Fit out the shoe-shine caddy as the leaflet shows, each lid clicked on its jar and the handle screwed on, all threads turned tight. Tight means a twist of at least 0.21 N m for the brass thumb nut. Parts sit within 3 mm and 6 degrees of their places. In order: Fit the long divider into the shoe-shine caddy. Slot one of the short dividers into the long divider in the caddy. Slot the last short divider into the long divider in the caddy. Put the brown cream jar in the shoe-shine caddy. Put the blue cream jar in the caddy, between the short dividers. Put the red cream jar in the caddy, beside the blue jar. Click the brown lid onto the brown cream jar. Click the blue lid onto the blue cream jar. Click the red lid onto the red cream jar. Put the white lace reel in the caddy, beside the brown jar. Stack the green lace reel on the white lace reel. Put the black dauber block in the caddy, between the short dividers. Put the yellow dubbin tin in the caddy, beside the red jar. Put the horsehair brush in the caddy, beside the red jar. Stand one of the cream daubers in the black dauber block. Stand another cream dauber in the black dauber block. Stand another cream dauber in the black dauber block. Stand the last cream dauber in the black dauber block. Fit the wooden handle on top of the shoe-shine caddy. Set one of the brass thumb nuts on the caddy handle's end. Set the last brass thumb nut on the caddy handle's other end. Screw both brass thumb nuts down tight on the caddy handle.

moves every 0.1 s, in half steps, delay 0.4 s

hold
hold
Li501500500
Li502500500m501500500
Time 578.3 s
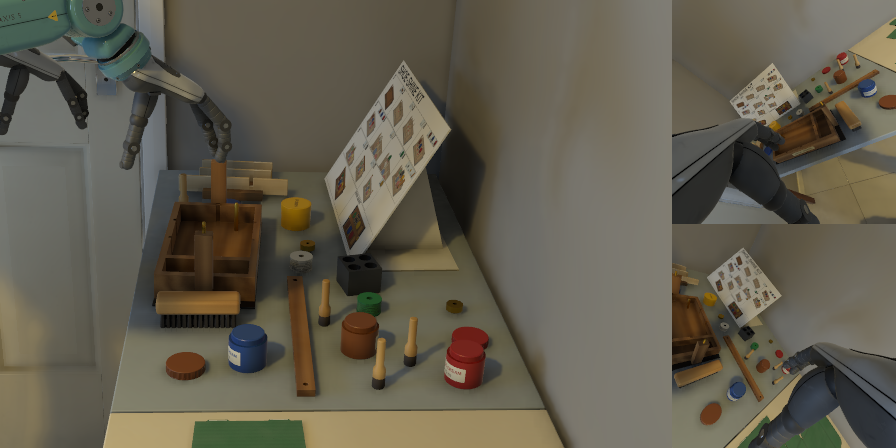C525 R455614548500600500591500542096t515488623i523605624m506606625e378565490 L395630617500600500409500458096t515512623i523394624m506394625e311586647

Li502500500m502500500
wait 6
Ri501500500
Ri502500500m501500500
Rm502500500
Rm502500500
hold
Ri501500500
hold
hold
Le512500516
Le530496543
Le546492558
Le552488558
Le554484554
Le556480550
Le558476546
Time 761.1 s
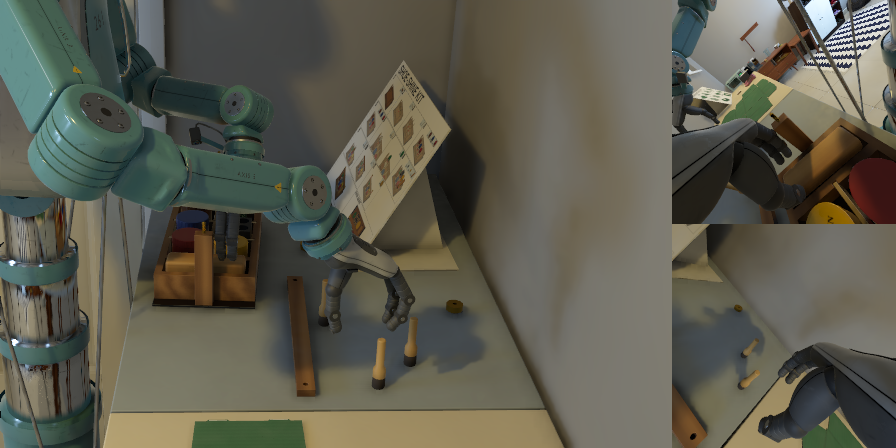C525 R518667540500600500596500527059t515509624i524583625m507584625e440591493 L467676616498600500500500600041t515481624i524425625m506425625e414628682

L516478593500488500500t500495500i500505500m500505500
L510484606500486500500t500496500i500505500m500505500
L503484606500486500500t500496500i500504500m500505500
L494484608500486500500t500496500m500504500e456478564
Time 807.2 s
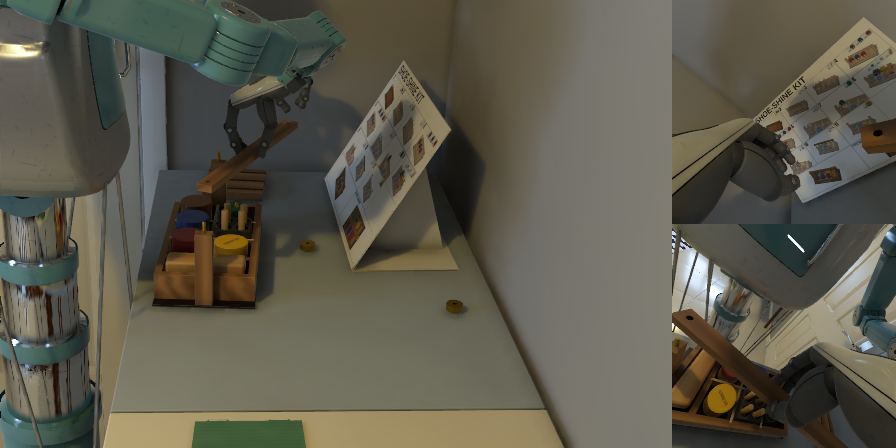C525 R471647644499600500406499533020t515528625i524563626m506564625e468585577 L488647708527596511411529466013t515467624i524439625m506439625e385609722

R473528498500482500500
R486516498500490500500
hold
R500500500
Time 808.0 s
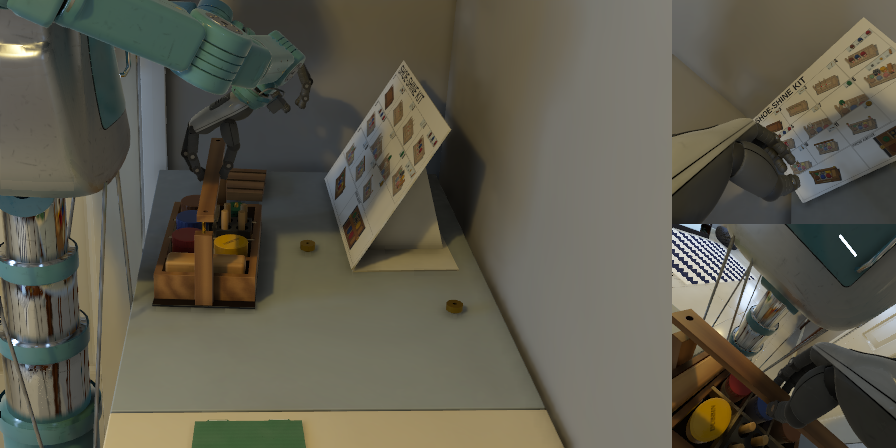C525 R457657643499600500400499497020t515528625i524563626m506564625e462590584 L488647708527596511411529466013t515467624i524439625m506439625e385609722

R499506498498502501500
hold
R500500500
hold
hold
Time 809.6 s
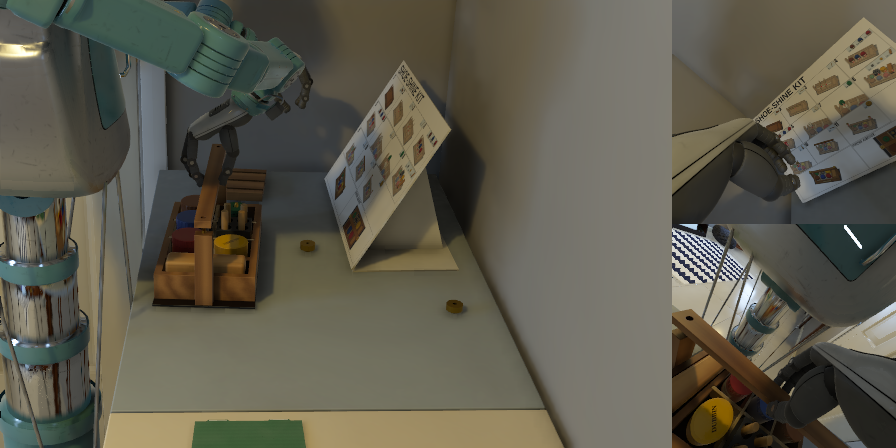C525 R456660643499600499400499499020t515528625i524563626m506564625e461591584 L488647708527596511411529466013t515467624i524439625m506439625e385609722

R500520500t501507498i500496499m500497499
Rt500499500i500501500m500501500
Rt500499500i500501500
Rt500499500i499502500m500502500
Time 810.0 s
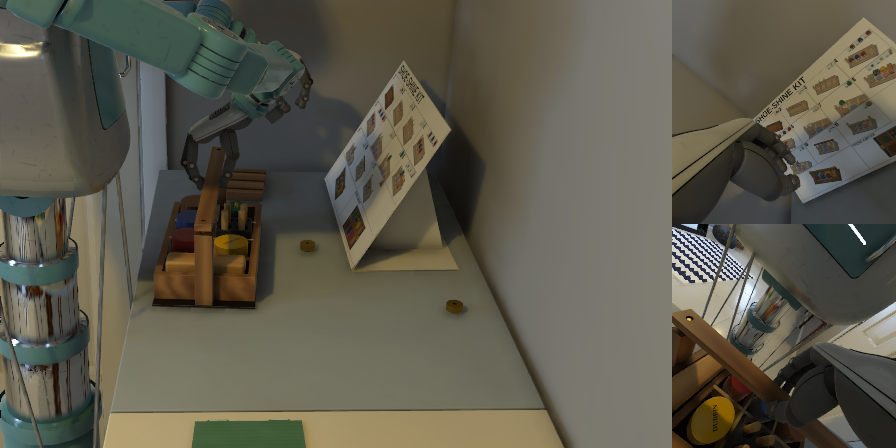C525 R456662643499600499400499499020t515528625i524563626m506564625e460592585 L488647708527596511411529466013t515467624i524439625m506439625e385609722

Rt500499500i500502500m500502500
Rt500496500i500506500m500505500
Rt500497500i500504500m500503500
Rt500499500
Rt500501500i500500499
Ri500499499
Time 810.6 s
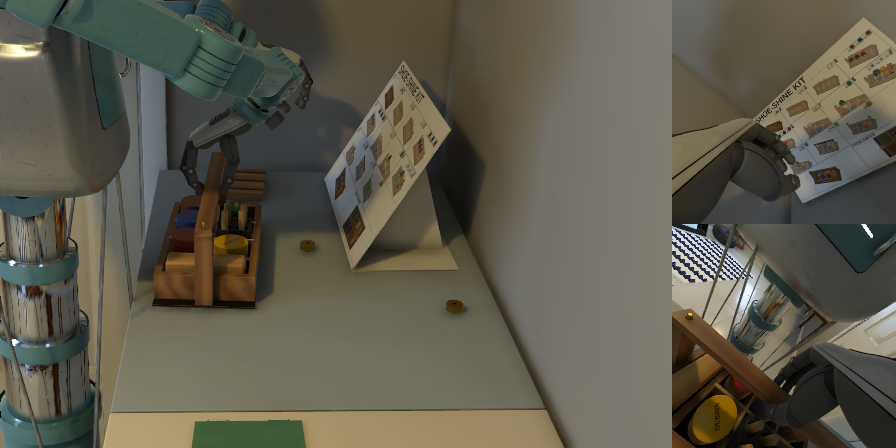C525 R456664643499600499400499499026t515525625i524566626m506566626e459593586 L488647708527596511411529466013t515467624i524439625m506439625e385609722

hold
Rt500501500
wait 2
Le494508489
Le491530464
L500500500499498498500e486546443
Le489550433
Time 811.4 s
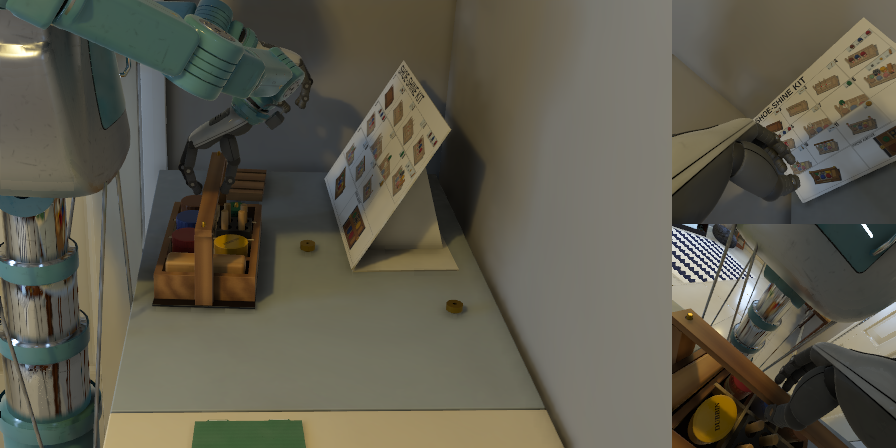C525 R456664643499600499400499499030t515524625i524569625m506569626e459593586 L488647708527596511411529466013t515467624i524439625m506439625e385609722

Le494546429
Le499542426
Le502540423
Le508536421
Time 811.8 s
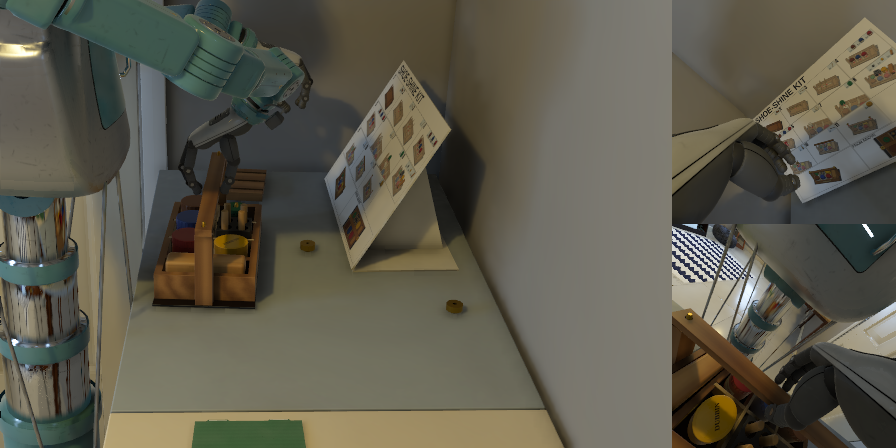C525 R456664643499600499400499499029t515525625i524569625m506569626e459593586 L488647709527596510411529465013t515467624i524439625m506439625e383615715

Le512532420
Le513522435
hold
hold
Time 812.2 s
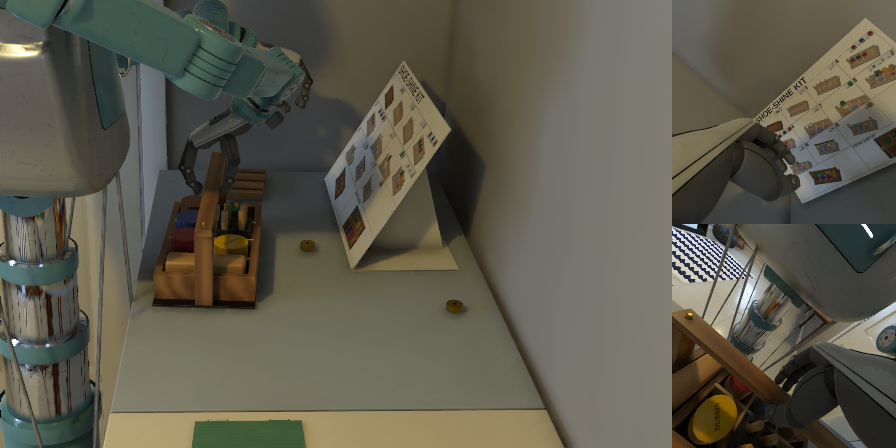C525 R456664643499600499400499499029t515525625i524569625m506569626e459593586 L488647709528596510411529465013t515467624i524439625m506439625e382624700

R500498500 L500504497501502502500t500501500i500499500m500498500
R500478497500502500500 L504516482501508504500t500507500i500493500m500493500
R504456489500506500500 L508532464503518508500t500511500i500489500m500489500
R516456468500516500500 L513548445504526512500
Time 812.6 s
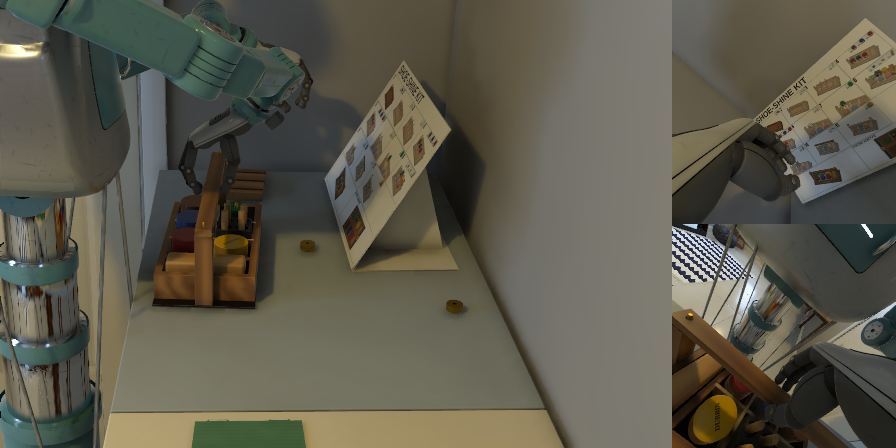C525 R456664643499600499400499499029t515525625i524569625m506569626e459593586 L488646708528596510411529465013t515467624i524439625m506439625e384629688

R526470445498526501500e533510412 L515560431504532515500
R532480430498534501500e526518395 L517564424502536516500
R535486423500538500500e519518390 L517564424501536514500
R537490424500538500500 L516564425501536514500
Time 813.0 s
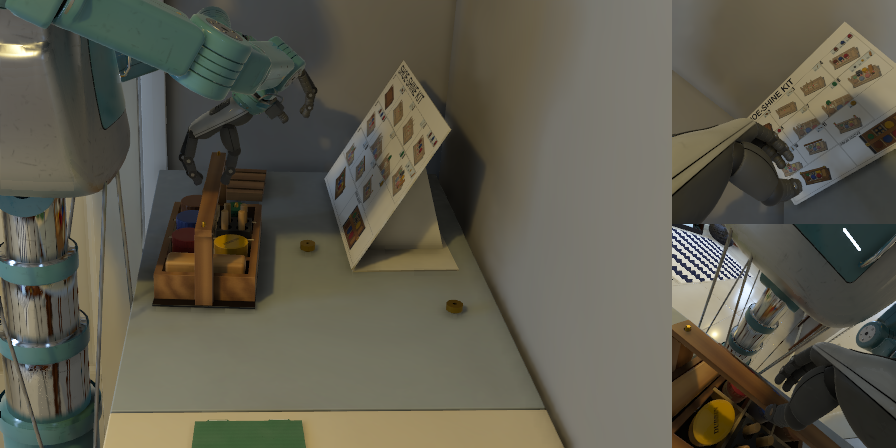C525 R457658642499600499400499502029t515525625i524569625m506569626e462592582 L489651703524596510407526474029t515475624i524431625m506431625e385629688

R537496424500538500500 L516564425499536516500
R536502422500540500500 L516564425498536514500
R536508422500540500500 L516564425497536512500
R536510422498538501500 L517564427497536512500
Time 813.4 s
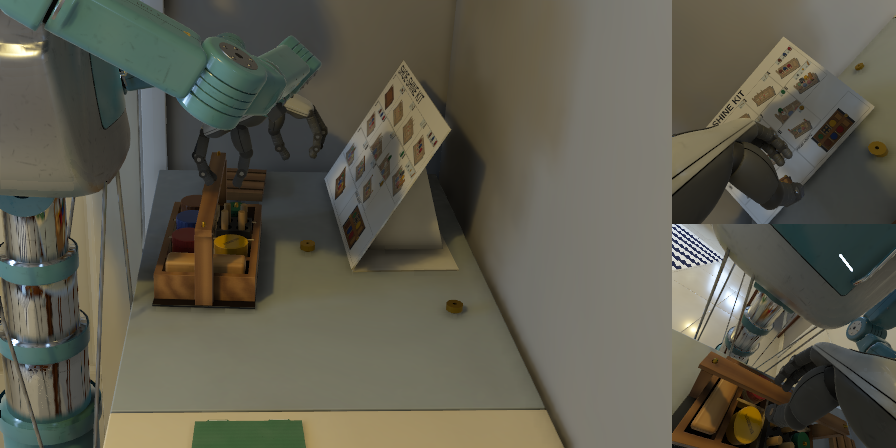C525 R464653627500600499404500527029t515525625i524569625m506569626e468594561 L493665687515599507401515500035t515478624i524428625m506428625e389628690

R536510425498538501500 L516560432497534512500
R536510425500538500500e477492417 L513546445497526510500
R536510422500538500500e474490419 L508532461498518507500
R536510422500540500500e470490425 L503516480497510502500
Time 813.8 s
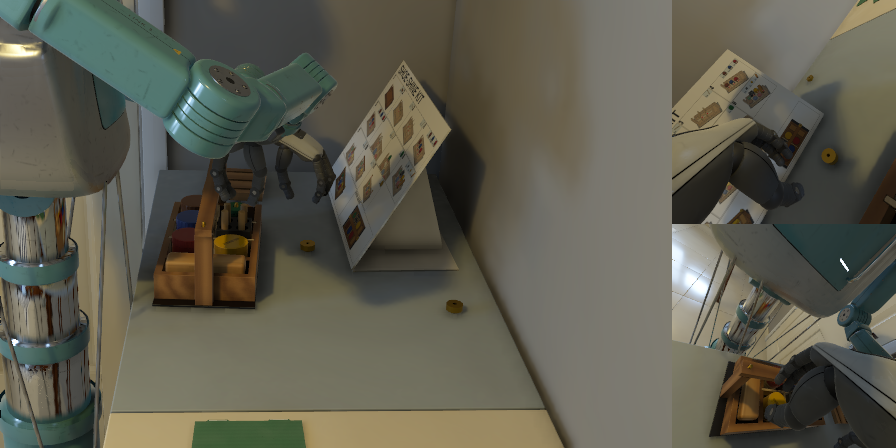C525 R472654610500600499416500554029t515525625i524569625m506569626e468595539 L496679671506600503404505526035t515478624i524428625m506428625e398628691

R536510422500540500500
R537508424500538500500
R535510423500538500500
R536510422500538500500
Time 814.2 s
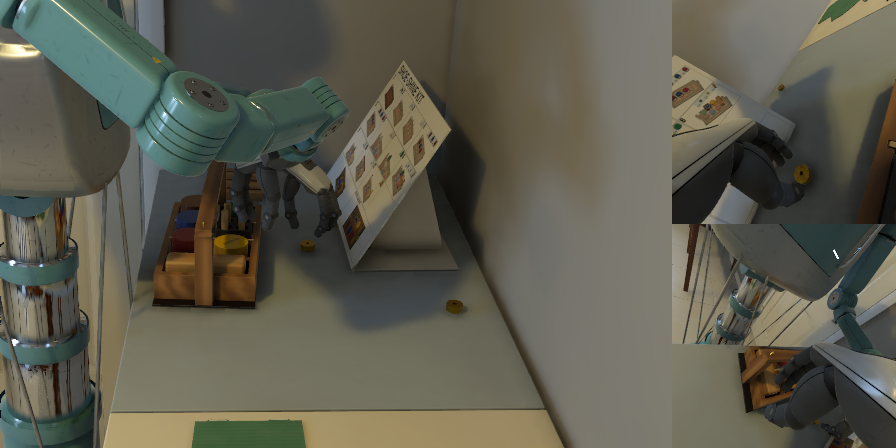C525 R480656593499600499435500576029t515525625i524569625m506569626e463594521 L498689660500600501410499543035t515478624i524428625m506428625e408628690

R536510422499538498500
R537510424499540498500
R536510425502540499500
R535510423500538500500
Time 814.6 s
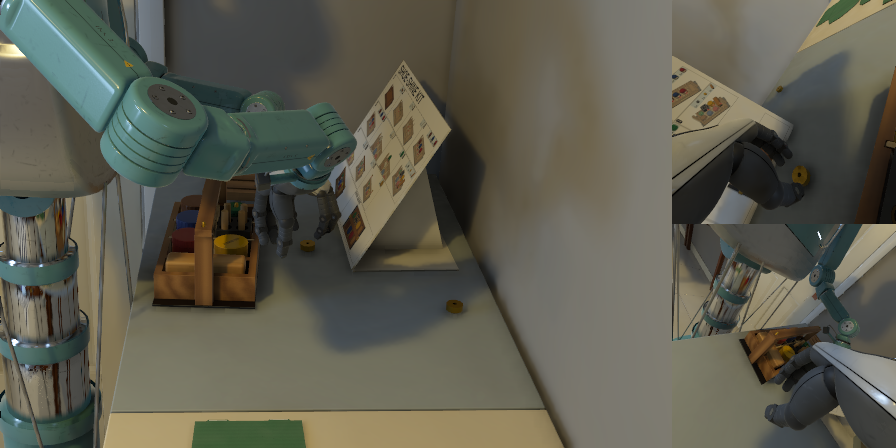C525 R487658577499600500459500591029t515525625i524569625m506569626e455592508 L498689660500600500410500543035t515478624i524428625m506428625e409628690

R536510422499538498500e477482470
R537510424499540498500
R537508424500540500500
R536510422500538500500
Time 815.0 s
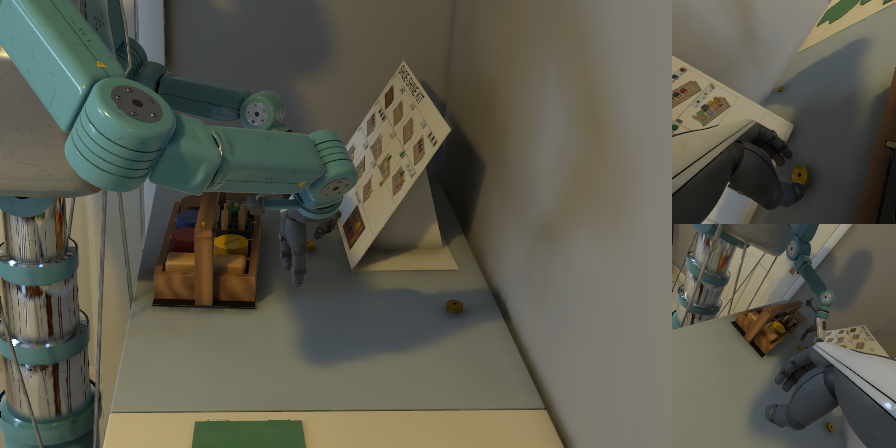C525 R495660560500600500488500599029t515525625i524569625m506569626e448590499 L498689660500600500410500543035t515478624i524428625m506428625e409628690

R536510422499538498500
R536510422499540498500
R536508425502540499500
R535510423502538499500
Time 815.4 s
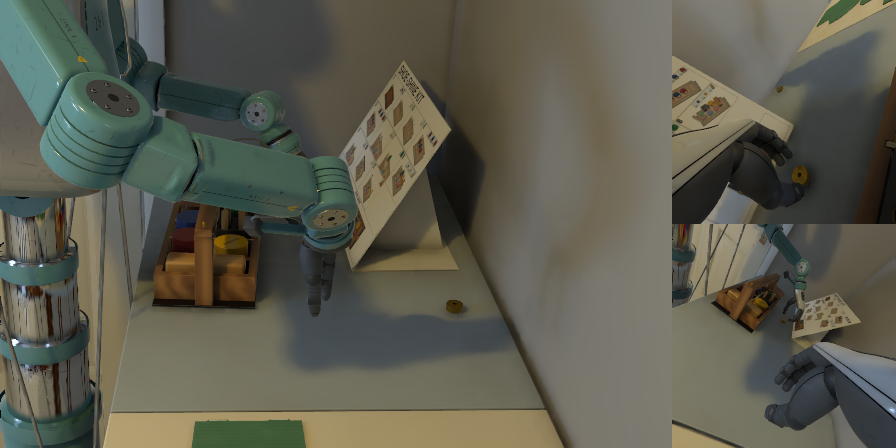C525 R503662544499600500517500599029t515525625i524569625m506569626e443587493 L498689660500600500410500543035t515478624i524428625m506428625e409628690

R536510422499538498500
R536510425499538498500
R535508431500536500500
R528508444500528500500e509496506
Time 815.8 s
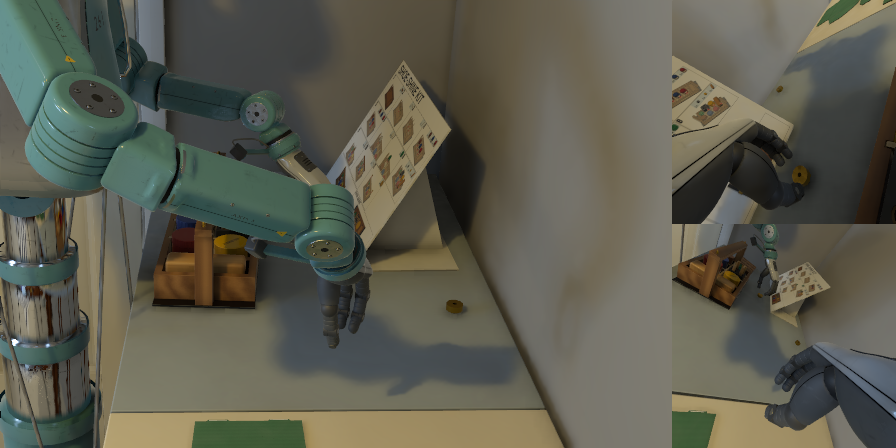C525 R510664529500600500542500591029t515525625i524569625m506569626e440587491 L498689660500600500410500543035t515478624i524428625m506428625e409628690

R518504461499520498500e507496502
R510502480497510500500
hold
R500500500
